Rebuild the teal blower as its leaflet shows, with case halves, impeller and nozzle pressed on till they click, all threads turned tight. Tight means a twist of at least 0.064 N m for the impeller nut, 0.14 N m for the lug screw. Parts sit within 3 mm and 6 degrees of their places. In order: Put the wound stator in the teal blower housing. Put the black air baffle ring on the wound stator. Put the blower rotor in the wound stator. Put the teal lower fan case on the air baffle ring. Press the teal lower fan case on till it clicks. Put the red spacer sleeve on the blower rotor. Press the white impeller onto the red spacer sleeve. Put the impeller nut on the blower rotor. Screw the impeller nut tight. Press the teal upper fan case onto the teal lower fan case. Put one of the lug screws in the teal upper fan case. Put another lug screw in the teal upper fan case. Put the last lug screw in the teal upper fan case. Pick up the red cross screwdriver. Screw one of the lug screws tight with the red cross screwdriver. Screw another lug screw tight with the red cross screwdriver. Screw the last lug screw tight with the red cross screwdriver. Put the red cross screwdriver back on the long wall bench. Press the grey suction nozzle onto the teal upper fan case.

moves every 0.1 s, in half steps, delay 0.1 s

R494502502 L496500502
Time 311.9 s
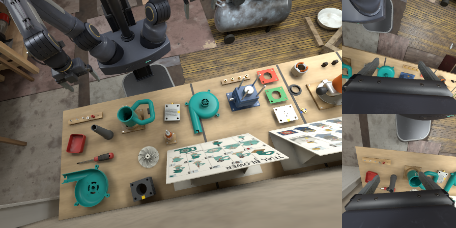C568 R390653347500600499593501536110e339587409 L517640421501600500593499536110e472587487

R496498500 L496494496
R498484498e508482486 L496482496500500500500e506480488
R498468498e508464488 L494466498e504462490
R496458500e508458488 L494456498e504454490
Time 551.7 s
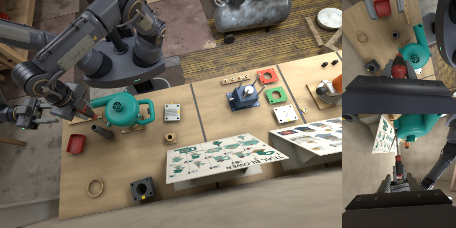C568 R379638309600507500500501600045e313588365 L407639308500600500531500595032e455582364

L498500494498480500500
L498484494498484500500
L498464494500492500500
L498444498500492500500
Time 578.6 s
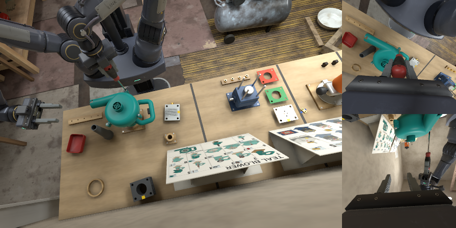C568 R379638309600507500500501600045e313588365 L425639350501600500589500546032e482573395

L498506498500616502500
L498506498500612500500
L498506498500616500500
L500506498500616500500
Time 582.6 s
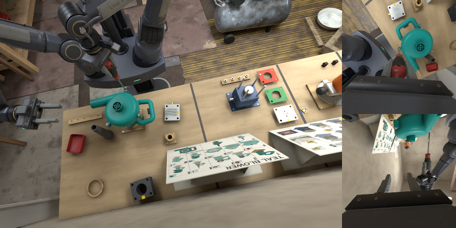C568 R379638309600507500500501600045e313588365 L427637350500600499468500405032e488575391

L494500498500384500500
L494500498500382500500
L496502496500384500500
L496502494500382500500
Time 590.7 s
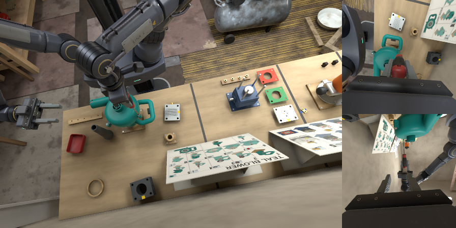C568 R379638309600507500500501600045e313588365 L445638318500600500517500401032e493585373

L500504492500612500500e532510512
L498504492502612500500e530510510
L498504492500612500500e528512510
L498504492500614500500e528514508
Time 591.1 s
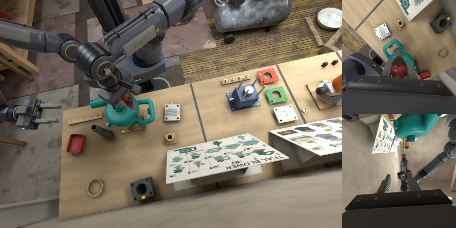C568 R379638309600507500500501600045e313588365 L445639318500600500438500421032e497590368

L498504492502610500500e528516506
L496504492502612500500e528518502
L496504494500614500500e528518502
L496504496500612500500
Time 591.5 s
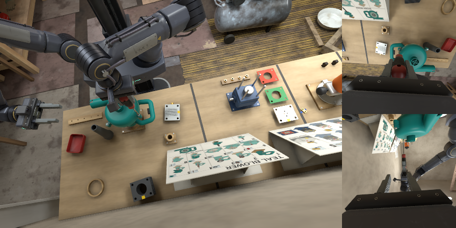C568 R379638309600507500500501600045e313588365 L445639317500600500400500495032e500597363

L496504496500606500500
L496504494502564500500
hold
hold
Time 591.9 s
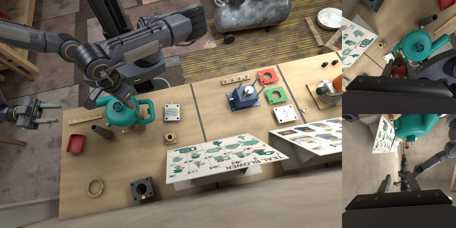C568 R379638309600507500500501600045e313588365 L444639317500600500421500561032e502602358

hold
L498494496
L498486496500488500500
L500488496500446500500e510472538
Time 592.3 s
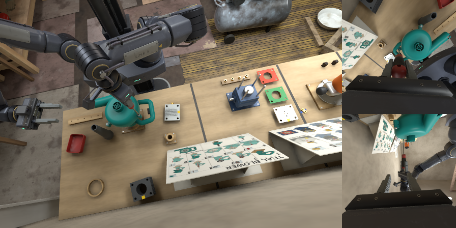C568 R379638309600507500500501600045e313588365 L444638317500600500421500561032e501602358

L502496496500406500500
L502500496500388500500
L500500496500384500500
L500500496500382500500
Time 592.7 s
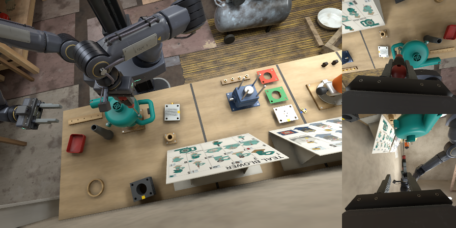C568 R379638309600507500500501600045e313588365 L445637317500600500400500496032e500597363

L500500498500384500500e502460556
L500500500500384500500
L500502498500386500500
L498500498500384500500
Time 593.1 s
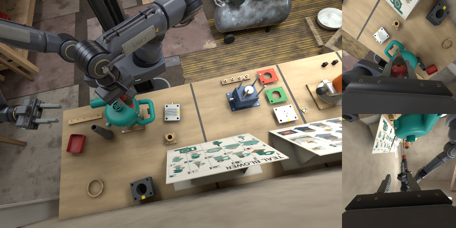C568 R379638309600507500500501600045e313588365 L445636318500600500439500421032e497591368

L498500498500382500500
L496500498500384500500e496466556
L496500498500384500500
L496500498500384500500
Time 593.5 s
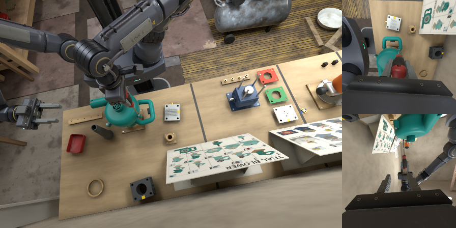C568 R379638309600507500500501600045e313588365 L445636318500600500522500402032e493585373

L496500498500384500500
L494500498500382500500
L494500496500384500500e496478546
L494502494500382500500
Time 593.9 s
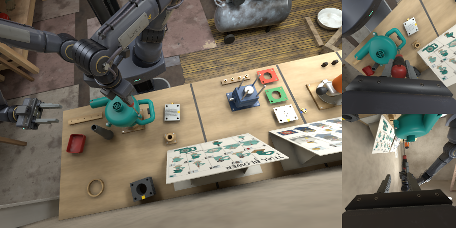C568 R379638309600507500500501600045e313588365 L444636319500600500589500455032e489581376

L496502494500384500500
L496500494500382500500
L494500494500386500500
L496500492500384500500
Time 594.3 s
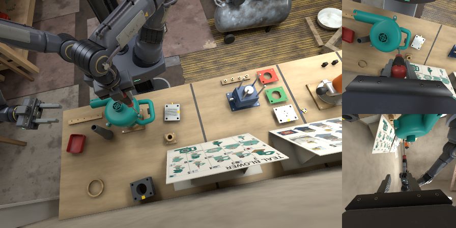C568 R379638309600507500500501600045e313588365 L444636318500600500591500540032e486579378

L496500492500384500500
L498502492500382500500
L498502492500384500500e502486538
L500500492500384500500
